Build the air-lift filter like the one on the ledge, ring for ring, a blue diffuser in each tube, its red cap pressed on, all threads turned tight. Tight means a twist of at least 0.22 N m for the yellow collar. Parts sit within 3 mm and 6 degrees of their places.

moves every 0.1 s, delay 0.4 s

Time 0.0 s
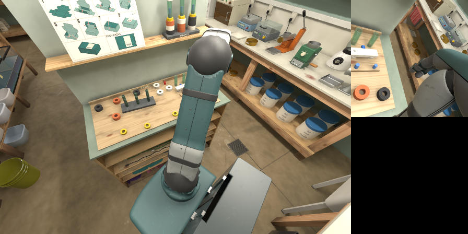C552 R552626431500600500532500595096t515488623i521606624m504606625e520544323 E450552

hold
R500498500
R500492500e500492500
R500484500e500483500
R500476500e500477500
R500473500e500477499
R500473500e500478499
R500477500e500479500
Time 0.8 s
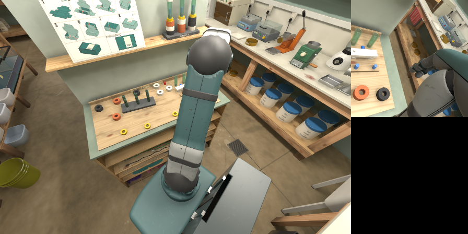C552 R552625431500600500532500595096t515488623i521606624m504606625e520544323 E450552

R500480500e500479500
R500481500e500479500
R500480500e500479500
R500479500e500479500
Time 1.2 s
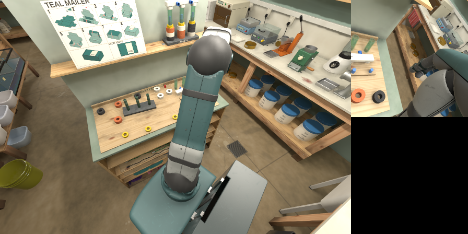C552 R552624431500600500532500595096t515488623i521606624m504606625e520544323 E450552

R500481500e500479501
R500488500e500482502
hold
hold
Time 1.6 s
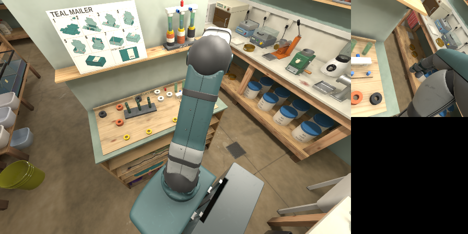C552 R552624431500600500532500595096t515488623i521606624m504606625e520545323 E450552

hold
R499498500
hold
R500499500 B500500499
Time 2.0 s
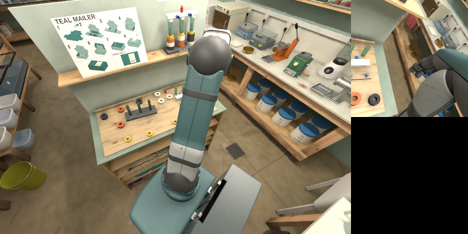C552 R552626431500600500532500595096t515488623i521606624m504606625e520544323 E450552

B500500494
B500500486
B500500476
R501500500 B500500466
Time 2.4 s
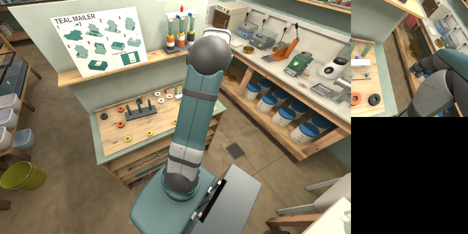C552 R552626431500600500532500595096t515488623i521606624m504606625e520544323 E450552

B500500458
B500500450
B500500443
R501500499 B500500436
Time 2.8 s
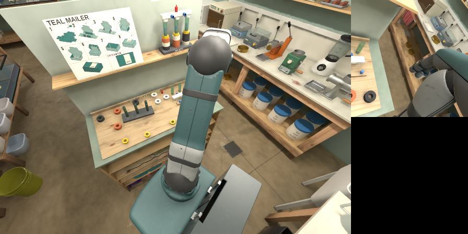C552 R552626431500600500532500595096t515488623i521606624m504606625e519544323 E450552

B500500430
B500500425
B500500421
B500500418
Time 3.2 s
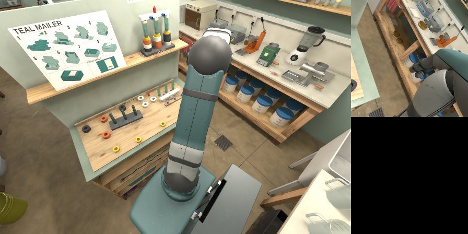C552 R552626431500600500532500595096t515488623i521606624m504606625e519544323 E450552

B500500416
R501499500 B500500414
B500500414
B500500415
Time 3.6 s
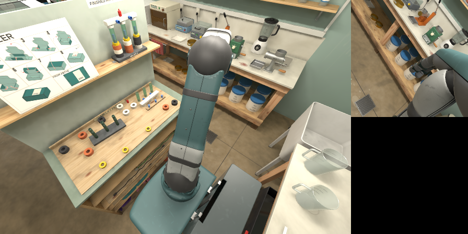C552 R553626431500600500532500595096t515488623i521606624m504606625e520544323 E450552

B500500417
B500500420
B500500425
B500500430
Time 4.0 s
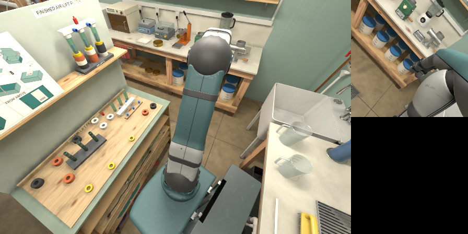C552 R553626431500600500532500595096t515488623i521606624m504606625e518544323 E450552

B500500435
B500500441
R499500500 B500500449
B500500457
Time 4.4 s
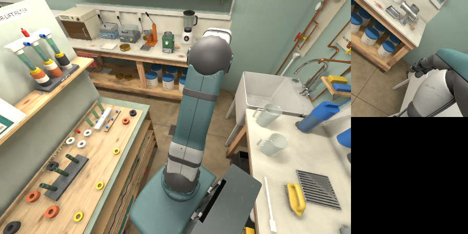C552 R553626431500600500532500595096t515488623i521606624m504606625e520544323 E450552

B500500466
B500500474
B500500483
R499500500
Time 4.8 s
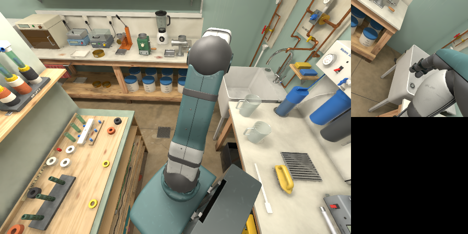C552 R552626431500600500532500595096t515488623i521606624m504606625e519544323 E450552

B507500506
B521500522
R497500501 B537501538
B550502550
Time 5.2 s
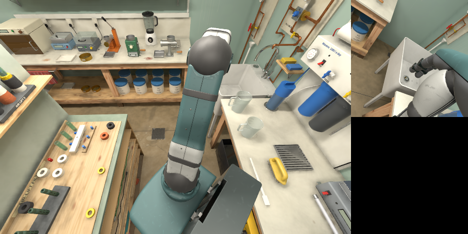C552 R552626431500600500532500595096t515488623i521606624m504606625e520544323 E450552

R496501502 B557503558
B559503559
R500499499 B554503554
B545502544
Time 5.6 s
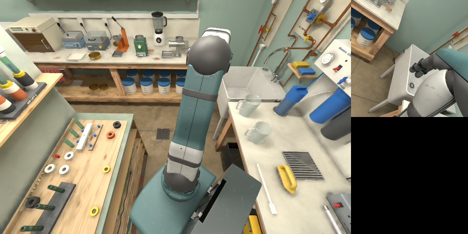C552 R551626431500600500532500595096t515488623i521606624m504606625e522544322 E450552

B532501531
R503499498 B516501515
R504499497
hold
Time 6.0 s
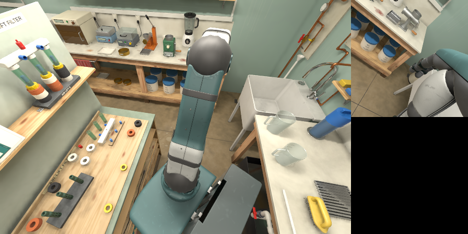C552 R552626431500600500532500595096t515488623i521606624m504606625e521544323 E450552

R501500499
hold
hold
hold
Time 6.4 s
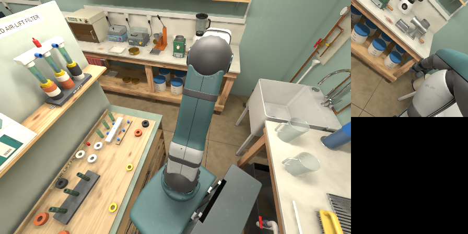C552 R552626431500600500532500595096t515488623i521606624m504606625e520544323 E450552

hold
hold
hold
E505500
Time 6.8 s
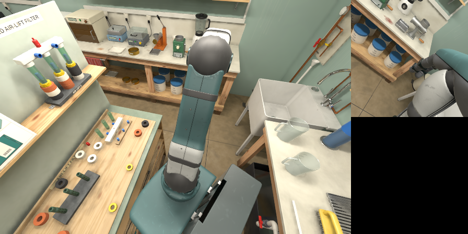C552 R552626431500600500532500595096t515488623i521606624m504606625e520544323 E450552

E523499
E553498
E587496
E618495
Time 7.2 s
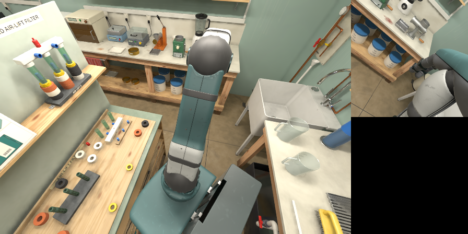C552 R553626431500600500532500595096t515488623i521606624m504606625e520544323 E450552

E638494
E647494
E643495
E626495
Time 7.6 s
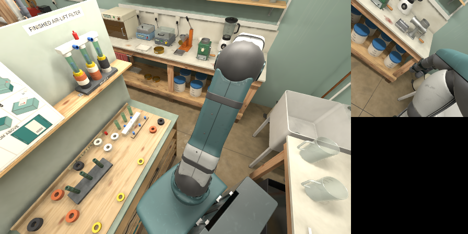C552 R597626414500600500553500585096t515488623i521606624m504606625e541544316 E463551

E597496
E560498
hold
hold
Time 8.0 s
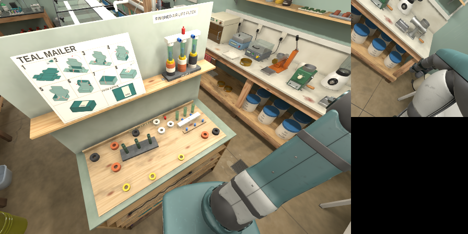C550 R690627315500600500594500534096t515488623i521606624m504606625e586545273 E502550

hold
hold
hold
hold
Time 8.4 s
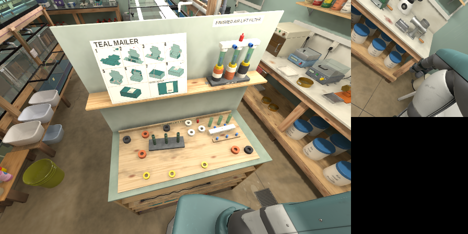C550 R704627275500600500599500514096t515488623i521606624m504606625e593545255 E513549

R489504508499497500500t500504501i500496501m500495500
R477509516498494499500t500512501i500488501m500488500
R465514524498491498500t500511501i500487501m500488500
R458518529497489498500t500513500i500488500m500488500
R456521532497487499500t500504500i500499500m500499500
R456521532497487499500t500516501i500491501m500494500
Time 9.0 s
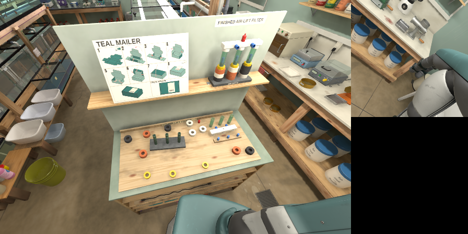C550 R702627275500600500599500516096t515489623i521605625m504606625e592545255 E514549

R456521533497487498500t500506500i500497500m500498500
R455521533497486498500t501517500i500488500m500493500
R454522533497485498500t500500499i500501500m500498500
R455522533497485498500t500494500i500503500
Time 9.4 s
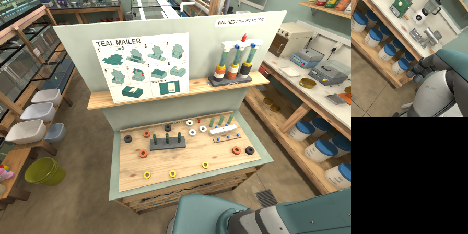C550 R685635287504600495594498533074t515503624i521591626m504593625e581540257 E514549

R456522533498485498500
R455522533498485498500
R454522534498484498500
R454522534497483498500
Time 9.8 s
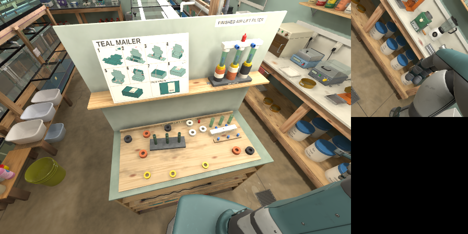C550 R666645300509599492586497552057t516514625i521584626m504588625e575538259 E514549

R455522533498483498500
R455522533498483497500
R454522533498482497500
R454522534498482497500
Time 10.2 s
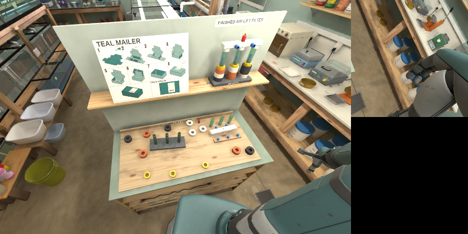C550 R650652311514599491574496567067t515506625i521588626m504588625e572537262 E514549

R454523534499482497500
R454523533499481497500
R453523533499481497500
R453523533499481497500
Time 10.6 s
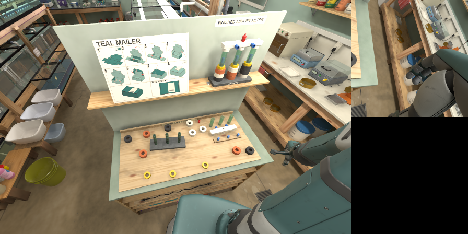C550 R632661323521598492554496584067t515506625i521588626m504588625e572538268 E514549

R453523533499481497500
R453523533500481497500
R453523532500482497500
R453523532500482496500
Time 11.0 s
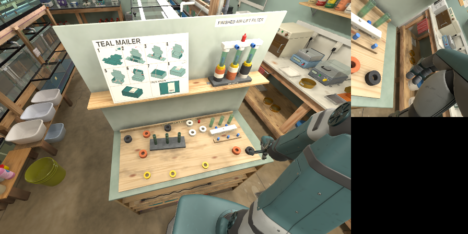C550 R612672338528596497526496596067t515506625i521588626m504588625e572543281 E514549

R453522532500482496500
R453522532501482496500
R453523532501483496500
R453523532501483497500
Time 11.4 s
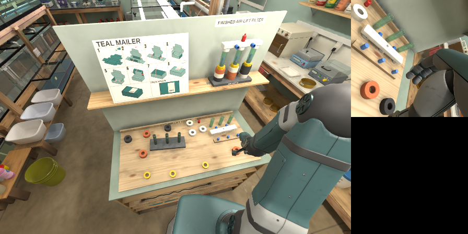C550 R596680349533595503503496600067t515506625i521588626m504588625e569547291 E514549

R453523532501484497500
R453523531501484496500
R454523531501485496500
R454523531501486497500
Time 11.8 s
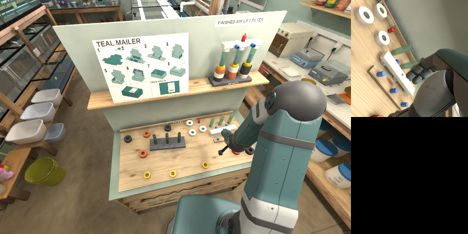C550 R578689361537592512477497597067t515506625i521588626m504588625e563555305 E514549

R454523531501486497500
R454522530502486496500
R455522529502487496500
R457521528502488497500
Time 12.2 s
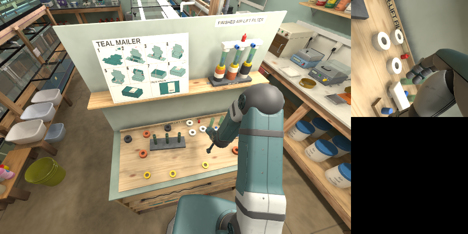C550 R560699374538590521456498590067t515506625i521588626m504588625e554565315 E514549

R465517523502491498500
R473513517501493498500
R485507509501496499500
hold
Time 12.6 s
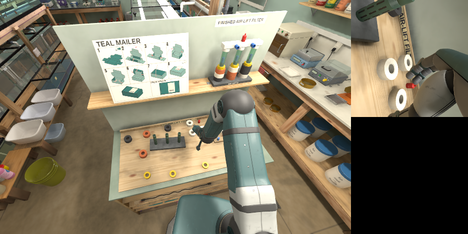C550 R539709388538587531437500578067t515506625i521588626m504588625e542579324 E514549

hold
hold
R501508506500501500500
R503517511
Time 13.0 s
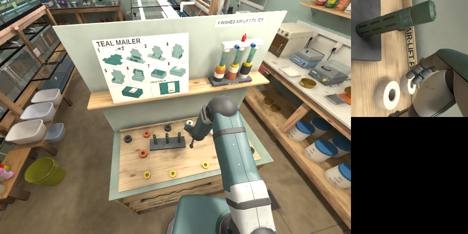C550 R531714394538586535431501572067t515506625i521588626m504588625e538584326 E514549

R505523514500502500500
R505524513
R503521509
R501516504
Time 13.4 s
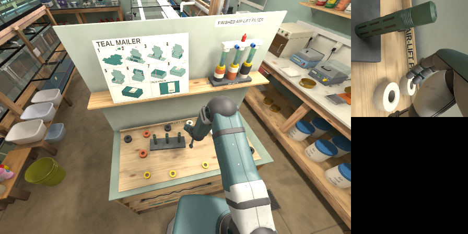C550 R530715395537586535431500573067t515506625i521588626m504588625e538585326 E514549

R500509501
hold
R500500499
hold
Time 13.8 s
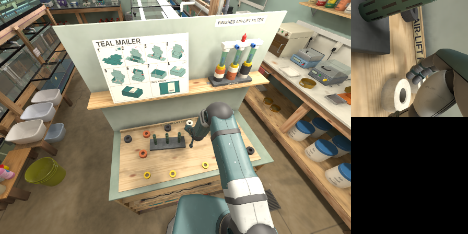C550 R532725400538586535433500574067t515506625i521588626m504588625e539597330 E514549

hold
hold
Rt500510500i500491500m500488500
hold
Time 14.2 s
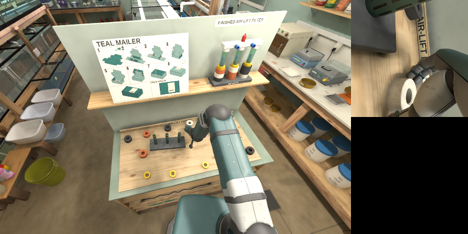C550 R532726400538586535433500574067t515506625i521588626m504588625e539598331 E514549

Rt500509500i500491500m500488500
Rt500497500i500490500m500498500
Rt500511499i500494499m500496499
Rt501525495i500488497m500492497
Rt503538490i499483495m500489496
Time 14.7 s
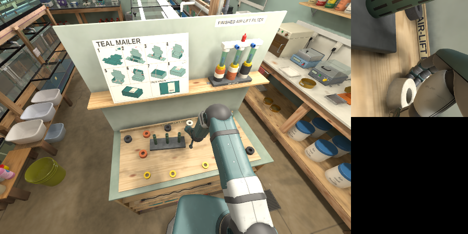C550 R532726400538586535433500574052t515513625i521581626m504579626e539598330 E514549

Rt503535491i499482496m500489497
Rt503536490i499477495m501484497
Rt502535490m501483496
hold
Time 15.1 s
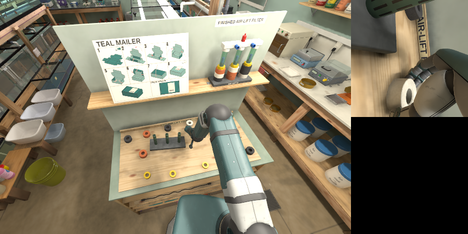C550 R532727400538586535433500574048t515515625i521578625m504578625e539598330 E514549

hold
R500492500
R499479500
R495463498500499500500
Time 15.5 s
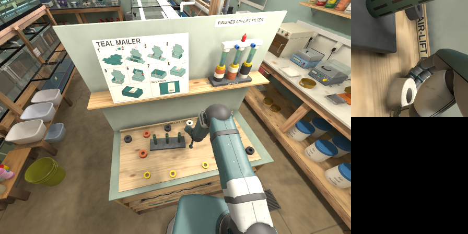C550 R532726400538586535433500574048t516515625i521578625m504578625e539598330 E514549

R490452496500498500500
R482448493500497500500t502534490i499479495m501485496
R475451490500495500500
R467457487500493500500
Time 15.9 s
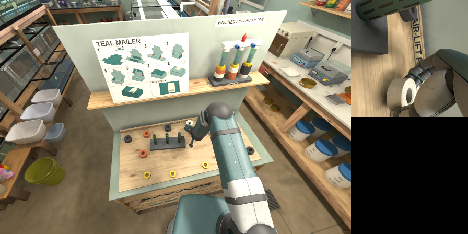C550 R531719400538586535432500573048t516515625i521577625m504577625e539590328 E514549

R460463485499492500500
R454471483499491500500
R450477482500490500500
R448484481500489500500
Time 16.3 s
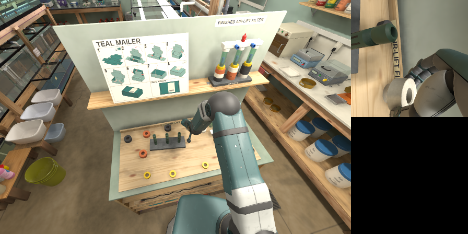C550 R521698396535585538427500568048t516515624i521577625m504578625e535573319 E514549

R447488480500489500500
R446493479500489500500
R445497479500489501500
R446502480500490501500
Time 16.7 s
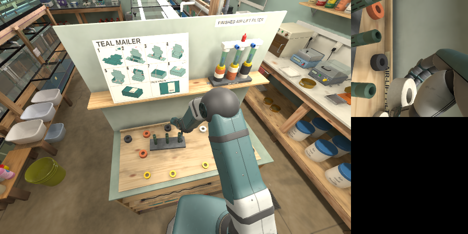C550 R504689390531586542419500559048t516515624i521577625m504578625e529566313 E514549

R448506480499490500500
R454508483500491500500
R464510487500493500500
R478509491500496500500
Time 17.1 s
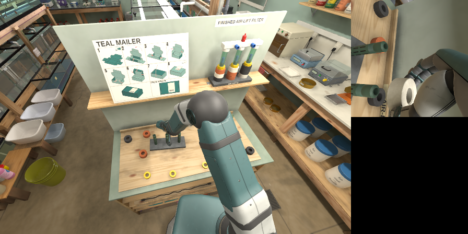C550 R482686382524586546411500546048t516515624i521577625m504578625e520564307 E514549

R490504495
hold
hold
hold
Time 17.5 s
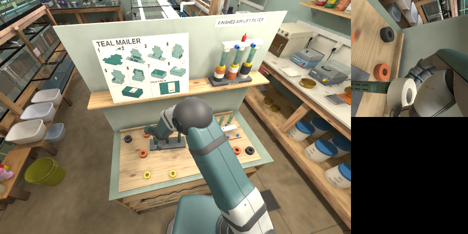C550 R465691376518586548406500535048t516515624i521577625m504578625e511569305 E514549

R500500500500500500500
R500501500
R501505500
R501509500
R501516500
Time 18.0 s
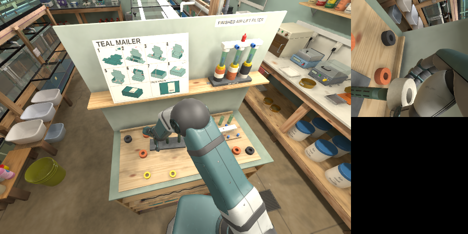C550 R464691375518586548406500534048t516515624i521577625m504578625e510569305 E514549

R501523500
R500533500
R500542500
R500544500
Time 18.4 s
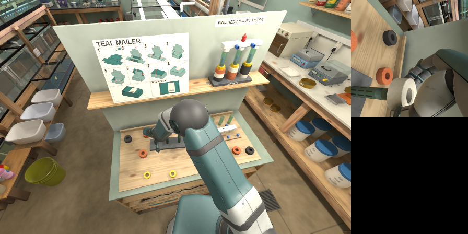C550 R464694375518586548406500534048t516515624i521577625m504578625e509572307 E514549

R500542500
R500533500
R500523499
R500511499
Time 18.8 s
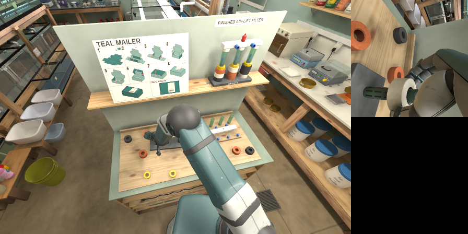C550 R464708375518586548406500534048t515514624i521577625m504577625e505584312 E514549

hold
R500500500
hold
Rt501526494i499485497m500489497
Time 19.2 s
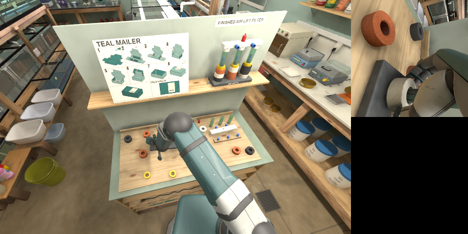C550 R464720375518586548406500534048t516514624i521577625m504577625e503592315 E514549

Rt500509499i500495499m500496499
Rt500499500i500501500m500501500
Rt500497500i500503500m500503500
Rt500496500i500505500m500505500
Rt500489500i500513500m500512500
